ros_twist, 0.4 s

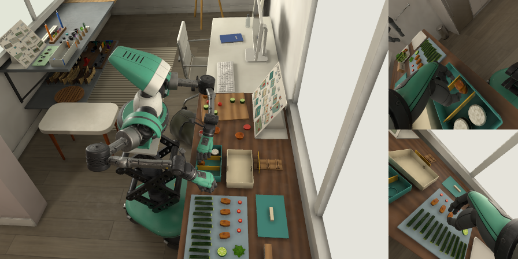R 371 -457 1057, 0 0 -100, 98 17 0, 13, tips 15 33 125, 24 61 125, 6 61 125, -10 40 66, -21 39 59. L 327 -164 934, -5 6 -100, 26 96 4, 25, tips 15 -19 124, 15 -74 125, 6 -44 74, -10 -40 66, -21 -39 59. Base. Camera 475 -1284 2214, -11 72 -69, 99 9 -7

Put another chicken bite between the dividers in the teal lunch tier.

right_twist: {linear: {x: 0.000, y: 0.000, z: 0.000}, angular: {x: 0.00, y: 0.00, z: 0.00}}
right_gripper: {position: 0.013}
right_thumb: {thumb_x: 0.000, thumb_y: 0.000, thumb_z: 0.000}
right_index: {index_x: 0.000, index_y: 0.000, index_z: 0.000}
right_middle: {middle_x: 0.000, middle_y: 0.000, middle_z: 0.000}
right_ring: {ring_x: 0.000, ring_y: 0.000, ring_z: 0.000}
right_little: {little_x: 0.000, little_y: 0.000, little_z: 0.000}
left_twist: {linear: {x: -0.004, y: -0.004, z: -0.003}, angular: {x: -0.12, y: -0.09, z: -0.65}}
left_gripper: {position: 0.025}
left_thumb: {thumb_x: 0.000, thumb_y: 0.000, thumb_z: 0.000}
left_index: {index_x: 0.000, index_y: 0.000, index_z: 0.000}
left_middle: {middle_x: 0.000, middle_y: 0.000, middle_z: 0.000}
left_ring: {ring_x: 0.000, ring_y: 0.000, ring_z: 0.000}
left_little: {little_x: 0.000, little_y: 0.000, little_z: 0.000}
cmd_vel: {linear: {x: 0.000, y: 0.000}, angular: {z: 0.000}}
